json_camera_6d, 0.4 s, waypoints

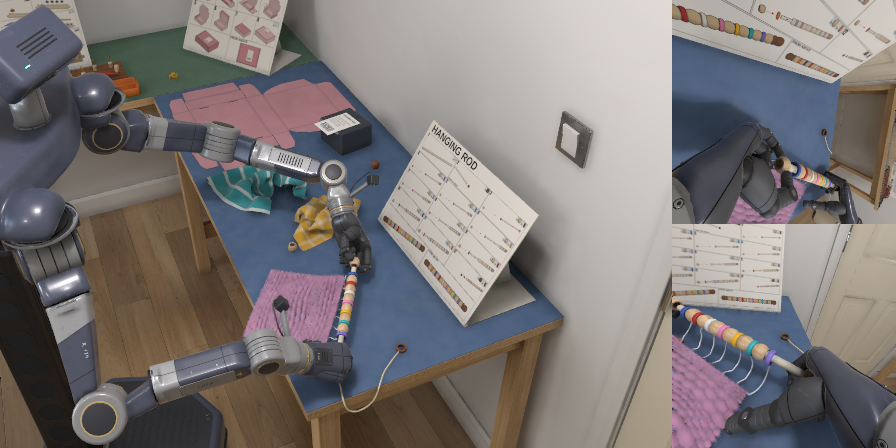R 0 290 1496, 10 38 92, 99 -9 -7, 36, tips 60 -13 115, 21 42 64, 5 33 87, -9 37 59, -15 24 69. L 40 97 1626, -15 70 -70, -56 -64 -52, 9, tips 18 -30 106, 18 -63 108, 6 -44 64, -10 -42 57, -21 -41 52. Base. Camera 1953, -2 -78 -63
{"right": {"position": [0.000, 0.290, 1.496], "rotation": [-0.052, -0.922, 0.383, 0.994, -0.085, -0.070], "gripper": 0.036, "thumb": [0.060, -0.013, 0.115], "index": [0.021, 0.042, 0.064], "middle": [0.005, 0.033, 0.087], "ring": [-0.009, 0.037, 0.059], "little": [-0.015, 0.024, 0.069]}, "left": {"position": [0.040, 0.097, 1.626], "rotation": [0.815, -0.318, -0.484, -0.561, -0.644, -0.520], "gripper": 0.009, "thumb": [0.018, -0.030, 0.106], "index": [0.018, -0.063, 0.108], "middle": [0.006, -0.044, 0.064], "ring": [-0.010, -0.042, 0.057], "little": [-0.021, -0.041, 0.052]}, "base": [0.000, 0.000, 0.000]}

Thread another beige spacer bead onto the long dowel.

{"right": {"position": [0.000, 0.290, 1.496], "rotation": [-0.053, -0.923, 0.382, 0.994, -0.086, -0.070], "gripper": 0.036, "thumb": [0.060, -0.013, 0.116], "index": [0.021, 0.042, 0.063], "middle": [0.005, 0.033, 0.088], "ring": [-0.010, 0.040, 0.057], "little": [-0.013, 0.024, 0.068]}, "left": {"position": [0.037, 0.111, 1.612], "rotation": [0.815, -0.318, -0.484, -0.561, -0.645, -0.520], "gripper": 0.000, "thumb": [0.018, -0.032, 0.105], "index": [0.018, -0.060, 0.106], "middle": [0.006, -0.044, 0.065], "ring": [-0.011, -0.042, 0.057], "little": [-0.021, -0.041, 0.052]}, "base": [0.000, 0.000, 0.000]}
